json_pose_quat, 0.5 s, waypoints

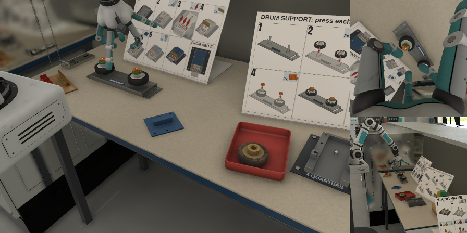R 557 59 1045, 25 3 -97, 13 99 6, 49, tips 0 -33 134, 112 -36 130, 19 26 134, -19 26 134, -113 -37 129. Camera -155 -517 1402, 71 41 -58, 47 -88 -6
{"arm": {"position": [0.557, 0.059, 1.045], "rotation": [0.124, 0.066, 0.990, 0.021], "gripper": 0.049, "thumb": [0.000, -0.033, 0.134], "index": [0.112, -0.036, 0.130], "middle": [0.019, 0.026, 0.134], "ring": [-0.019, 0.026, 0.134], "little": [-0.113, -0.037, 0.129]}}

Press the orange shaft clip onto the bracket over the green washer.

{"arm": {"position": [0.541, 0.056, 1.059], "rotation": [0.162, 0.065, 0.984, 0.029], "index": [0.113, -0.037, 0.129], "ring": [-0.019, 0.027, 0.134], "little": [-0.112, -0.036, 0.129]}}
